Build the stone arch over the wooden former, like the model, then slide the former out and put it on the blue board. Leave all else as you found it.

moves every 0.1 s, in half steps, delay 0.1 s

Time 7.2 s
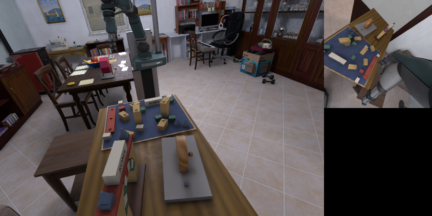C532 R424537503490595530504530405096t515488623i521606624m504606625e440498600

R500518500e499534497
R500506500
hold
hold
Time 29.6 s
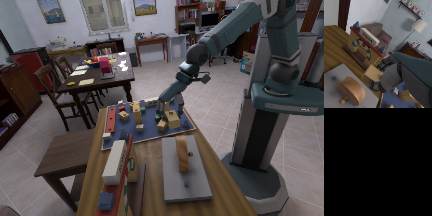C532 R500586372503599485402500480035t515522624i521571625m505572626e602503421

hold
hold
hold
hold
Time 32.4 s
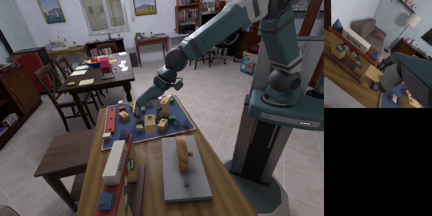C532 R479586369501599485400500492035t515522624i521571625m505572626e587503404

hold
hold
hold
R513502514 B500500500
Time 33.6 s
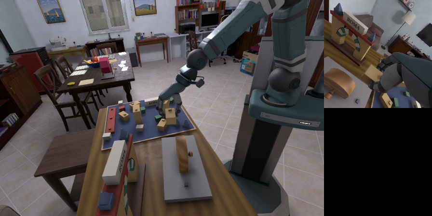C532 R501596388499599489400499497034t516522624i521571625m505571626e603496411

R530584526503502499500
R517586516
R509582508
R503574503
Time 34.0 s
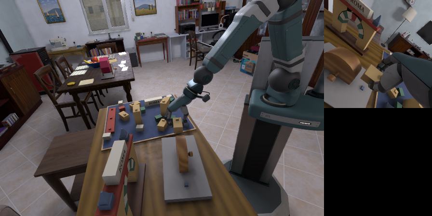C532 R506612392499600490400499498034t516522624i521571625m505571626e598498411

R500566500t500519496
R500554496
R502544490498500499500
R501534487
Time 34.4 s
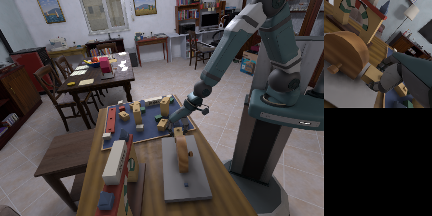C532 R506626391500600490400499498035t515521624i521571625m505571626e587502409

R500526489
R501514494
hold
R501498498500500500500
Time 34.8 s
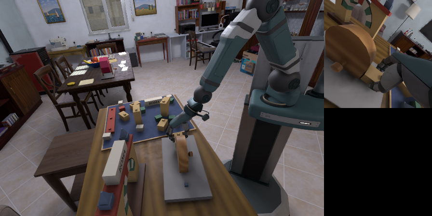C532 R506631390500599489400500497035t515521624i521571625m505571626e582505408

hold
hold
hold
R500506500
R498512499
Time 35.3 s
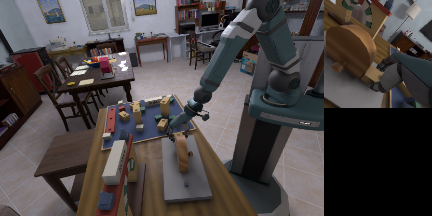C532 R506631389500599489400500497035t515521624i521571625m505571626e582505407

R499514497
R501512498
R502510501
R500508500
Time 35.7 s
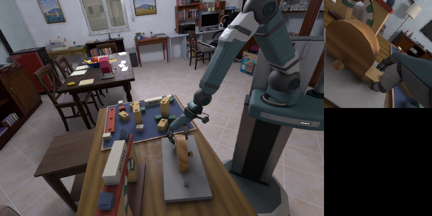C532 R506634389500599489400500497035t515521624i521571625m505571626e580507407

R500504500
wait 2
R500502500t501510498i500494499m500496499
Rt501500500i500499500m500499500
Rt500498500i500502500m500502500
Rt500496500i500504500m500505500
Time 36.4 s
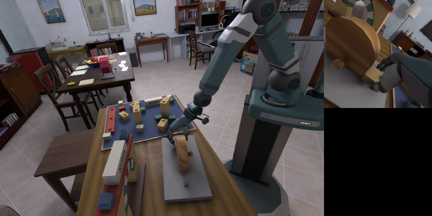C532 R506635389500599489400500497036t515520624i521571625m505572626e579508407

Rt500491500i500511500m500511500
Rt500490500i500510500
Rt500494500i500507500
hold
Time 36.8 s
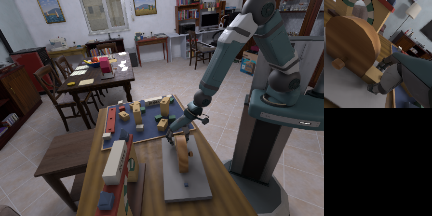C532 R506635389500599489400500497053t515513625i521580626m505581626e579508407

Rt500501500
hold
R500490500
R500476500
R499458502
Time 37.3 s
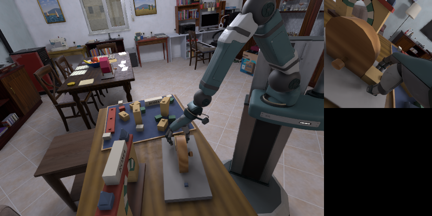C532 R506635389500599489400500497056t515511625i521582626m505583626e579507407

R495442507500502500500
R483440523498508499500
R466448549496518500500
R452462571494524499500
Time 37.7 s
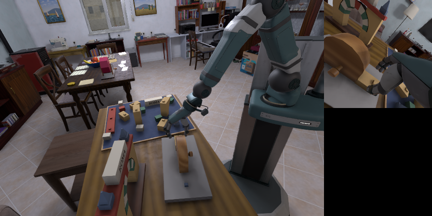C532 R504624391500599489400500500056t515511625i521582626m505583626e587502409

R447474584494528499500
R451484588496526500500
R456488588495524502500
R463494582497522503500
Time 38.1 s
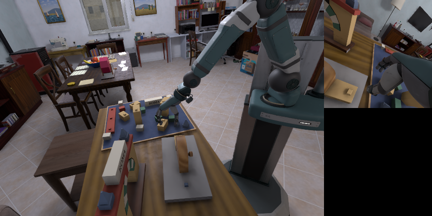C532 R494617407498599484402501519056t515511625i521582626m505583626e586503414

R470502574497520503500
R478514562497516501500
R484526548497512501500
R491532531499508502500
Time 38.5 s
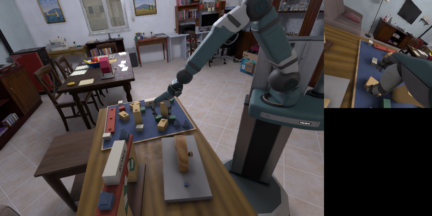C532 R487618422494598482406500534056t515511625i521582626m505583626e582505419

R497534516
R499524506500502500500
R499510502
R502502501
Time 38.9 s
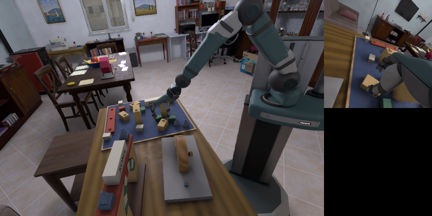C532 R485624427493598481407500538056t515511625i521582626m505583626e577509421

R502500501
hold
R500510500
R500530500
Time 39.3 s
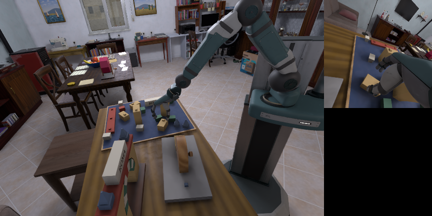C532 R486625427493598482407500538056t515511625i521582626m505583626e576509421

R500542500
R500544500
R500538500
R501532498
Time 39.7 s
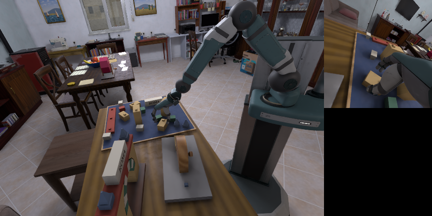C532 R486632427493598482407500538056t515511625i521582626m505583626e572513422

R500520500
R500508500
hold
hold
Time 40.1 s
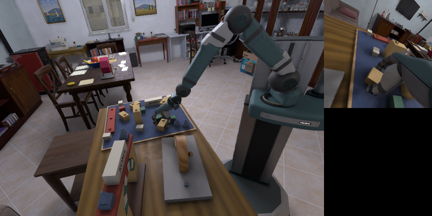C532 R486637427493598482407500538056t515511625i521582626m505583626e569515422

Rt500505500i500495500m500494500
hold
Ri500495500
Rt500504500i500495500m500494500
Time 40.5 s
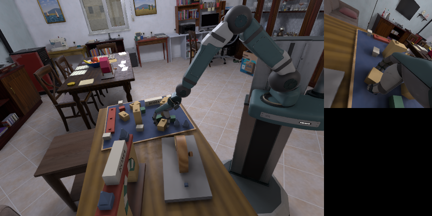C532 R486637427493598482407500537048t515515625i521578626m505578626e569515422

Rt500504500i500495500m500494500
Rt500504500i500494500m500494500
Rt500504500i500494500m500499499
Rt500504500i500494500
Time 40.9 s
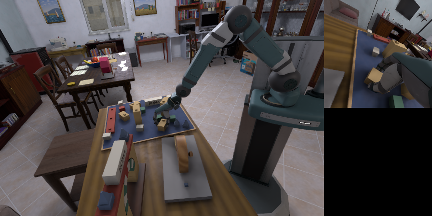C532 R486637427493598482407500537038t515519625i521573626m505572626e569515422

Rt500503499i500498499m500497499
Rt501511498i500494498m500494499
Rt501518496i500489497m500492498
Rt501520495i500487497
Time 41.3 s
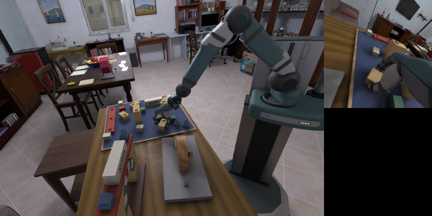C532 R486637427493598482407500537036t515520624i521571625m505571625e569515422

R500498500t501520495m500493498
R500484500
R502468501m500492498
R509452499
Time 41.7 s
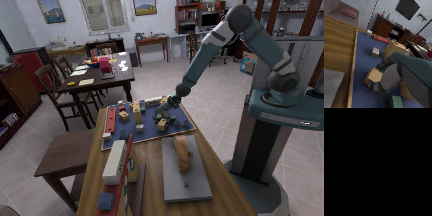C532 R486635427493598482407500538035t515521624i521570625m505571625e570514422

R518440499
R526434496
R532436496
R532444496
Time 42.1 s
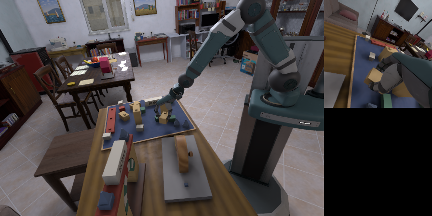C532 R490622426492598482407500538035t515521624i521570625m505571625e579507421

R528452497
R521462496
R516470498
R509484499
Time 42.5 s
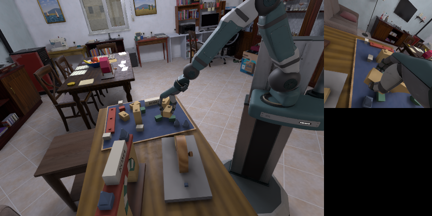C532 R495613425492598482407500538035t515521624i521570625m505571625e590501420

hold
R500498500
R500498500
R502496501
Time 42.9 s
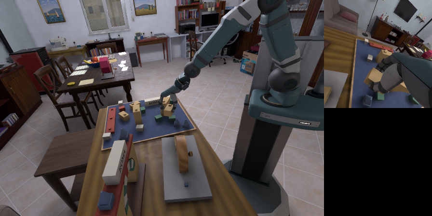C532 R496612425493598482407500538035t515521624i521570625m505571625e592500419

R501482507
R502464516502502501500
R503448523502502501500
R505440528503502499500t502519495
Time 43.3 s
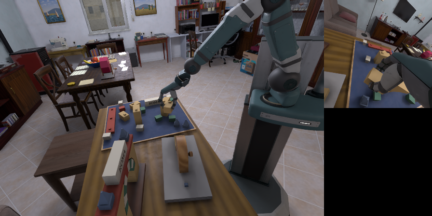C532 R497605428492598483408499539035t515521624i521570625m505571625e596498420

R505438528503502499500
R503440528503504499500
R502448525
R504456521503502499500
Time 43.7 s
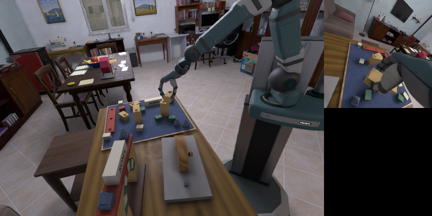C532 R497592434492598484409500541035t516521624i521570625m505571625e603496419

R504464517
R503470514
R501482509500502500500
hold
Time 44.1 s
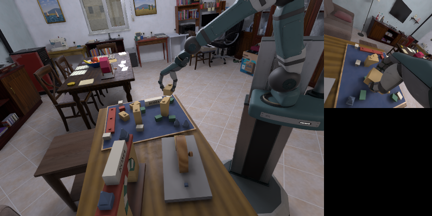C532 R498586437493599485409499541035t516521624i521570625m505571625e606495419

hold
R502500501 B500500501
B500500508
B499500522
B499500538
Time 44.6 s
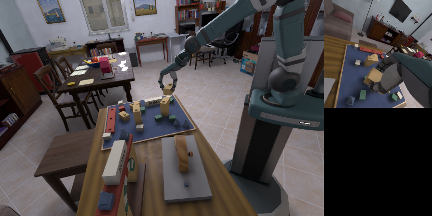C532 R498586435493599485408500540035t516521624i521570625m505571625e607495419

R501498498 B499500551
B499500561
B498500568
B498500571
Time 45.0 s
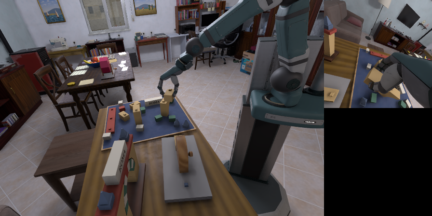C532 R499586416495599484404500527035t516521624i521570625m505571625e608495416

R500500500 B499500571
B499500566
B499500559
B499500549
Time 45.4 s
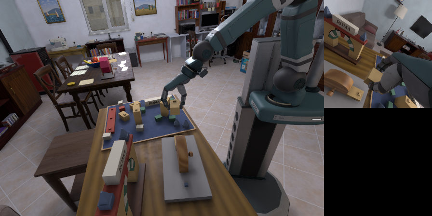C532 R505587385499599483400500504035t516521624i521570625m505571625e613495410

R501498501 B499500536
R500498500 B499500521
R500498503
hold
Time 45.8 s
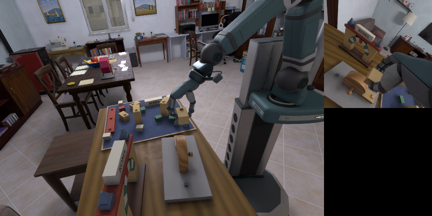C532 R510586374500599483400499495035t516521624i521570625m505571625e614495409

Rt502519496i499487497m500491497
hold
R498498501
hold
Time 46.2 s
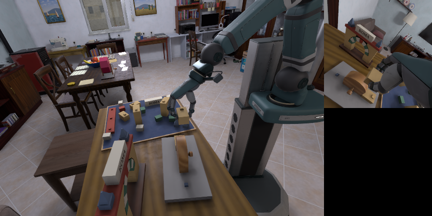C532 R510586375500599483400500495034t516520624i521570625m504570625e614495409

hold
hold
R496514511503500500500
R493534524
